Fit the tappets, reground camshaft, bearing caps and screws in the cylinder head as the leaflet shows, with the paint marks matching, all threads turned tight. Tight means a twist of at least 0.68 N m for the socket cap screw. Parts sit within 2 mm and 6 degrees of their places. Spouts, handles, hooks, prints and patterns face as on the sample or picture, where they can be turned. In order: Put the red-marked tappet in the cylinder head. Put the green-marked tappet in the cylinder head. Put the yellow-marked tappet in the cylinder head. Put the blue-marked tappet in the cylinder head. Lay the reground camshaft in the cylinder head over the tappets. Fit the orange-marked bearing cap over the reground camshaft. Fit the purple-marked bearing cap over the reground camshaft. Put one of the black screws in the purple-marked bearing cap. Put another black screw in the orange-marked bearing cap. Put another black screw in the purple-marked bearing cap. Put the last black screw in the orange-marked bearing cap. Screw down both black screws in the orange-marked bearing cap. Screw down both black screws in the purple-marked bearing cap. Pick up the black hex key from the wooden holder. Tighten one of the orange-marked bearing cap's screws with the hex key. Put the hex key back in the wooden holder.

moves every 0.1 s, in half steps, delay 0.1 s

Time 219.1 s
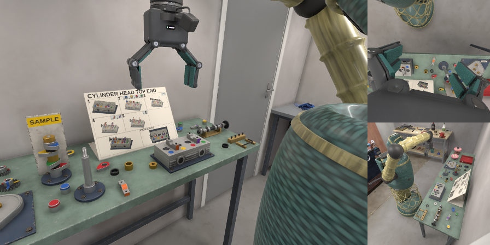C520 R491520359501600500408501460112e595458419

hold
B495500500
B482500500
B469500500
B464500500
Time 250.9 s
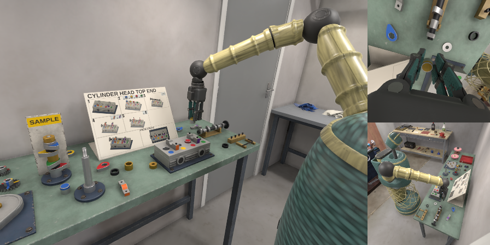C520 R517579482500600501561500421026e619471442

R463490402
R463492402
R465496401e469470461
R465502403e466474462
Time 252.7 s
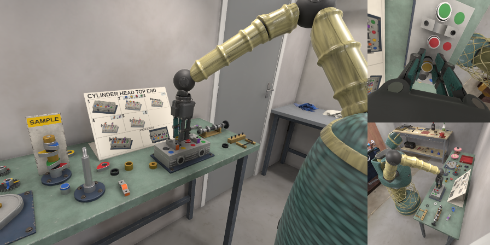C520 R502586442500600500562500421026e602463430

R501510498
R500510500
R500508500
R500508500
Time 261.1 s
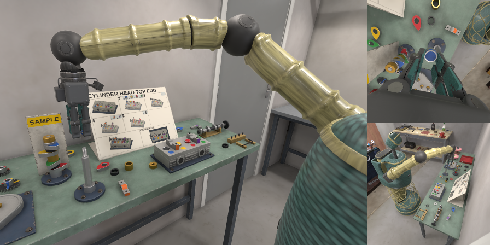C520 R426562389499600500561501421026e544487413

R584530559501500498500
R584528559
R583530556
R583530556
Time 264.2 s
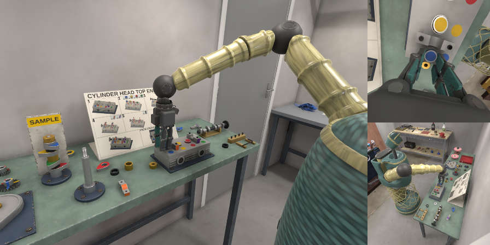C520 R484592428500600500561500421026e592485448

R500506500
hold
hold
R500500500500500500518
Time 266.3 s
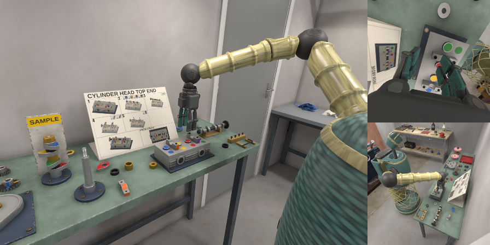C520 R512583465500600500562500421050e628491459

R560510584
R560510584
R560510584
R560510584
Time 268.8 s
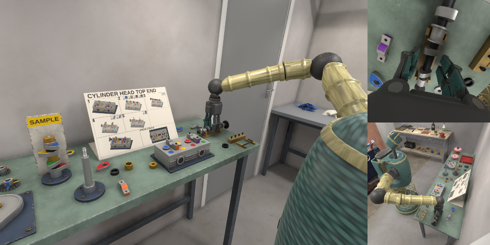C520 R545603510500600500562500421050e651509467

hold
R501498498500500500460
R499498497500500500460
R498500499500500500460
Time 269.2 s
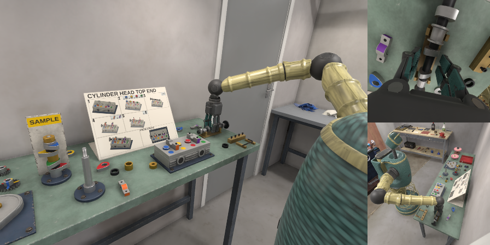C520 R545603510500600500562500421038e651509467

R502502496500500500470
R502500496
hold
hold
R500474494498498499500
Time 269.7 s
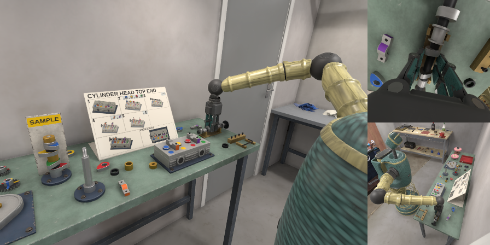C520 R545603510500600501562501422030e651509467

R496446488498492499500
R484426472503476499500
R472418454503456499500
R465434444503442499500
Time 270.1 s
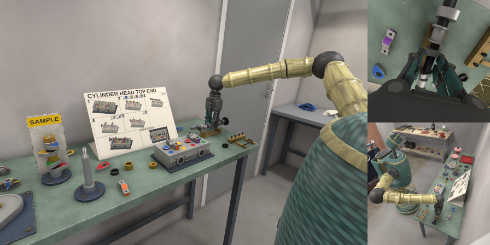C520 R543593506500600500572500431030e652505465

R463456443503436499500
R467474445501432498500
R470480448500432500500e487508505
R471482451500434500500
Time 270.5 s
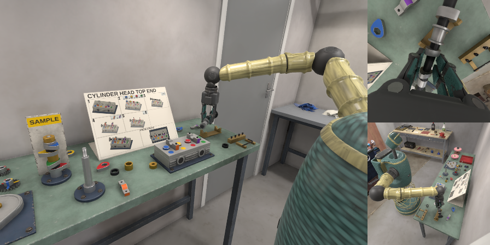C520 R536586496500600500595500468030e649504465

R474484452502434501500
R472484454502432501500
R474484454502432501500
R474484454502434501500
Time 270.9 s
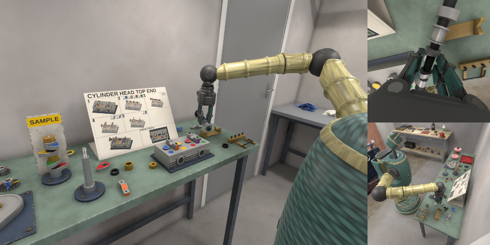C520 R530584486500600500598500521030e647505466

R475486455502434501500
R475486457502434501500
R475484457502434501500
R475484455502432501500
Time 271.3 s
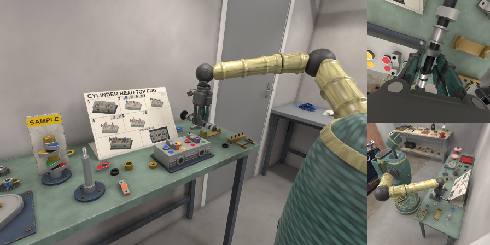C520 R523582475500600500569501572030e641506467

R474486454502432501500e478510506
R474486454502434501500
R473486456500434500500
R472484454500434500500
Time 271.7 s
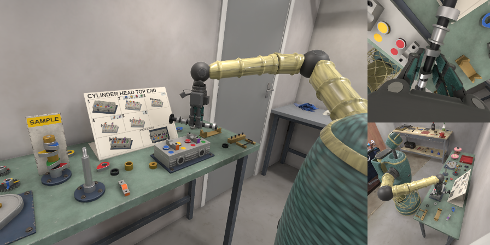C520 R517580465500600500523500597030e636508468

R471484451501434503500
R468486446501432503500
R469490444499434502500
R467498443500438500500
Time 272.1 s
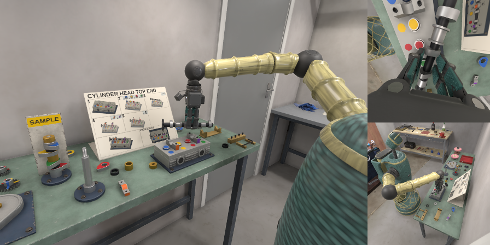C520 R512578456500600500477500597030e630508468

R467506445501444503500
R478520460499464502500
R490524478499484502500
R496516494499494502500
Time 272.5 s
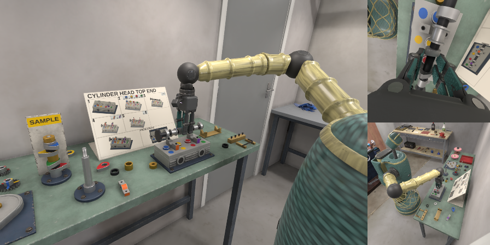C520 R505582444501600500439500579030e621510469

hold
R501494498
hold
hold
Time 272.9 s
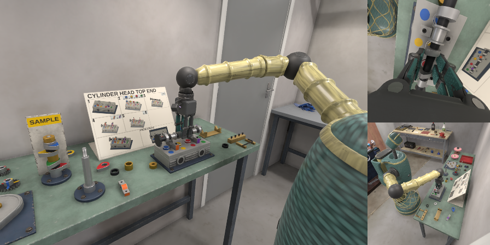C520 R505584444500600500438500578030e621510469

hold
hold
R501494498
R503498499
R502502501
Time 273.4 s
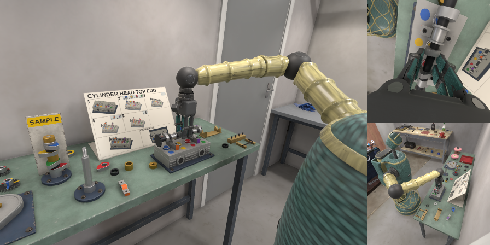C520 R505584444500600500438500579030e621510469

R500502500
R501502498
R501502498
R501502498
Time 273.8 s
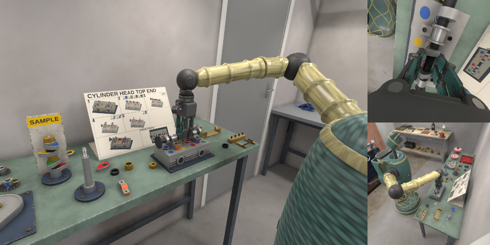C520 R505587444500600500438500579030e621511470

R499502497
R499502497
R501502498
R501502498e500510504
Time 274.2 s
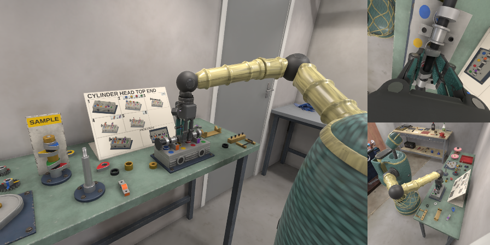C520 R505589444500600500438500579030e621512470

R501502498
R500502500
hold
hold
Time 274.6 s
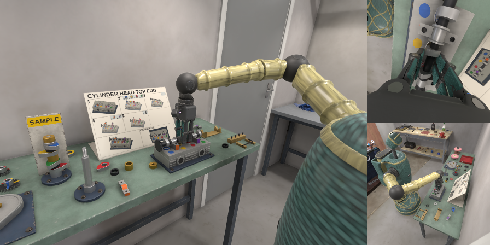C520 R505590444501600501438500579030e620513470

hold
R500494500499500502500
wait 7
R501500498500500500520
hold
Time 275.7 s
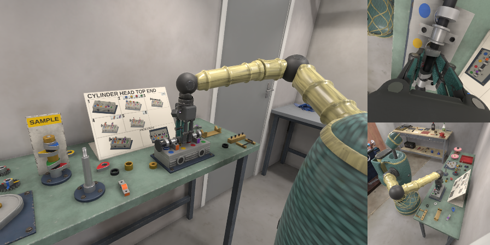C520 R505590444501600501438500578032e620513470

hold
R500500500
hold
hold
R497476497500500500539
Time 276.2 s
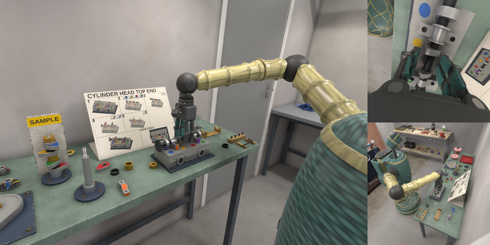C520 R505590444501600501438500578050e620513470

R493452491
R476442468
R457446447500502500500
R442468432
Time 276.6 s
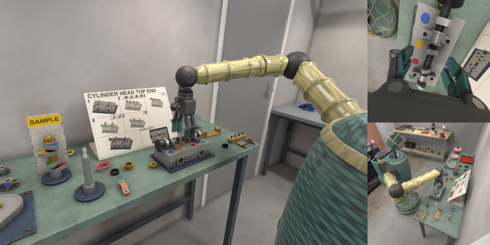C520 R503581441500600500438500579088e618509468

R436492424498504499500
R435504423
R436510424499504502500
R437512422499506502500
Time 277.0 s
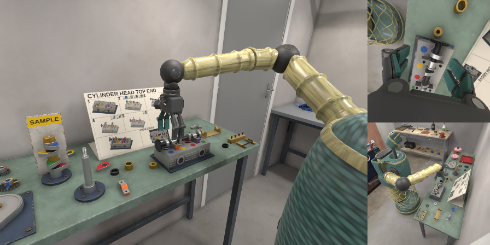C520 R487578424501600500440501580089e597503461

R435512421499506502500e417498470
R435512421500506500500e416500467
R435512421
R436512424499504502500
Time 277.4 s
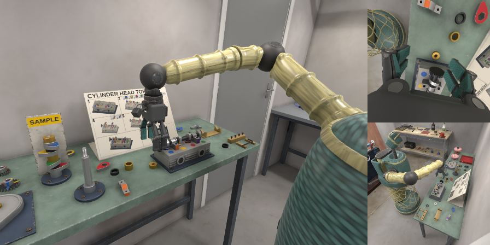C520 R473581407501600500444501583089e578502454

R438518424499504502500
R442534430499504502500
R448552437
R462564456499502502500
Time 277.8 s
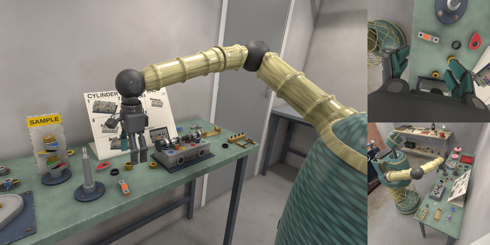C520 R461585392501600500446500584089e565503447

R478566476
R491558490
R499542497
R501522498
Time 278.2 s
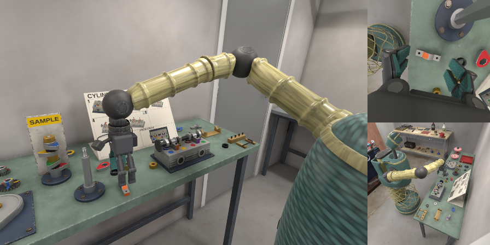C520 R455599386500600500447500585089e555509443

R503508499
R502502501
hold
hold
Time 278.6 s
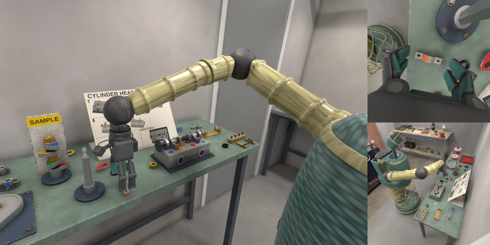C520 R455602385500600500447500585089e555510444

hold
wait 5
R502512501
R504524502
R503528499
